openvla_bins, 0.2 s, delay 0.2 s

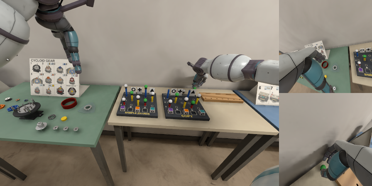R 492 -70 949, -9 70 70, 90 -24 36, 29, tips 21 33 153, 34 83 154, 9 83 154. L -249 -117 427, 0 83 56, 50 48 -72, 119, tips 22 14 152, 30 -130 154, 6 -130 154. Base. Camera 1351, 0 -83 -56

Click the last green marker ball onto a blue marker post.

128 132 131 128 128 128 39 128 129 128 128 127 128 128 127 128 128 128 128 128 128 128 255 128 128 128 128 128 128 128 128 128 128 128 128
